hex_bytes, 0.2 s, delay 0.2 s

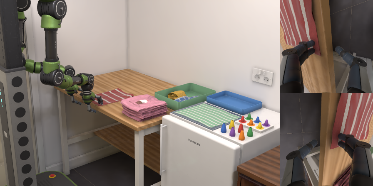R -290 965 2483, 39 78 49, 49 -63 61, 54, tips 0 -32 146, 12 38 147, -12 39 147. L -404 964 2624, 57 78 25, -72 62 -32, 53, tips 0 32 146, 12 -38 147, -12 -38 147. Base. Camera 956, 0 33 94, 100 0 0

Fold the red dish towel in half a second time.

80D7F57E67AD7F87F5A7E80082B8008007F480180080080081680C7E68508137F1A6B8007DD800800800800800800800800800800
